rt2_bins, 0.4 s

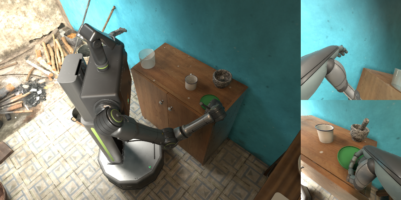R 616 11 820, -30 21 -93, 58 82 0, 0, tips 21 46 128, 25 61 130, 8 54 75, -12 52 66, -26 50 60. L -5 784 850, 87 -37 -32, -49 -71 -52, 114, tips 18 37 133, 25 -146 133, 5 -146 133, -15 -148 130, -35 -143 106. Camera 362 -768 2018, -8 60 -80, 99 0 -10

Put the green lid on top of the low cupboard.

0 128 128 116 129 128 129 255 128 128 128 128 128 128 128 128 128 128 128 128 128 128 128 128 128 128 128 128 128 0 128 128 128 128 128 128 128 128 128 128 128 128 128 128 128
